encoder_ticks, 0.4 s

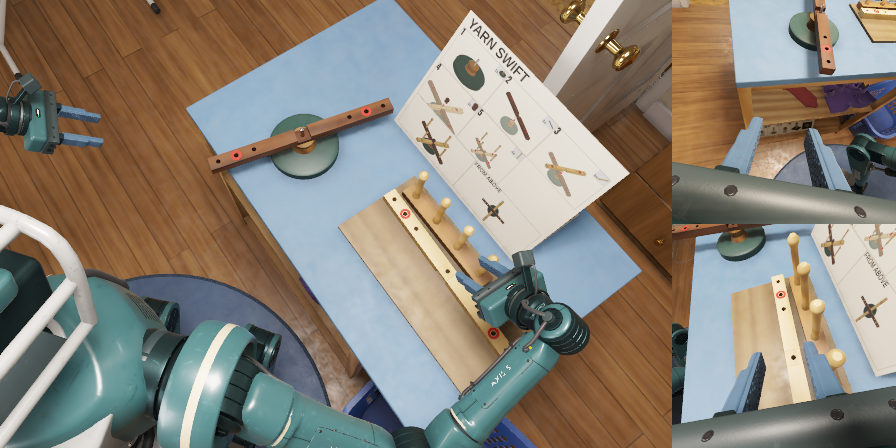R joints -18 65 48 81 -76 97 -66, 362 -560 159, 47 53 -70, 74 -67 0, 42. L joints 25 63 -17 119 -88 66 -25, 447 218 157, 37 -65 -67, -87 -49 -1, 45. Torso joints 307. Base. Camera 68 -382 1074, 32 9 -94, 27 -96 0
1843,2784,2598,2969,1184,3148,1299,42,2331,2769,1854,3405,1052,2795,1758,45,307,0,0,2048

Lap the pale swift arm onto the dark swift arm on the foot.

1840,2776,2592,2967,1178,3142,1287,38,2331,2769,1854,3405,1052,2795,1758,45,307,0,0,2048
